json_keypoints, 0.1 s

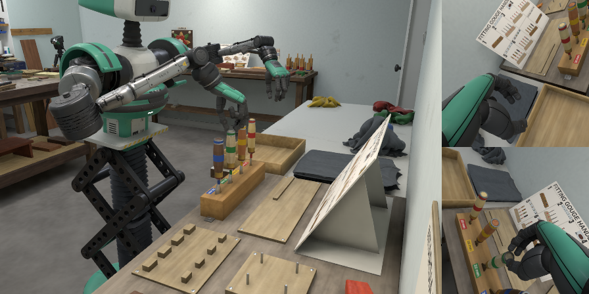R 450 -93 237, -1 0 -100, 76 65 -1, 11, tips 15 35 124, 24 61 125, 6 61 125, -10 40 65, -21 39 59. L 436 317 251, 0 -1 -100, -82 57 0, 36, tips 15 -21 124, 24 -72 125, 6 -72 125, -9 -40 66, -21 -39 59. Base. Camera 901 -1038 524, -43 84 -32, 89 45 0
{"right": {"points": [451.3, -93.1, 357.3, 438.1, -103.0, 237.4, 462.1, -82.7, 237.2], "thumb": [15.2, 34.6, 124.0], "index": [23.7, 61.4, 125.5], "middle": [6.2, 60.7, 125.4], "ring": [-9.7, 40.0, 65.3], "little": [-21.0, 39.2, 58.9]}, "left": {"points": [436.0, 318.3, 371.1, 412.7, 333.2, 251.0, 458.4, 301.6, 251.1], "thumb": [15.2, -21.4, 124.4], "index": [23.6, -71.9, 125.4], "middle": [6.3, -72.2, 125.4], "ring": [-9.5, -40.3, 65.7], "little": [-21.0, -39.4, 59.2]}, "base": [0.0, 0.0, 0.000]}

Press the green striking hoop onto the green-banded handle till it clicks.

{"right": {"points": [451.2, -93.5, 356.6, 437.4, -103.7, 236.7, 462.4, -82.7, 236.5], "thumb": [14.9, 31.9, 124.8], "index": [23.3, 61.1, 125.7], "middle": [6.1, 60.2, 125.5], "ring": [-9.7, 40.3, 66.5], "little": [-21.0, 39.2, 59.9]}, "left": {"points": [436.0, 318.3, 371.0, 412.7, 333.3, 251.0, 458.7, 301.5, 251.1], "thumb": [14.5, -21.3, 124.4], "little": [-20.8, -39.5, 59.3]}}
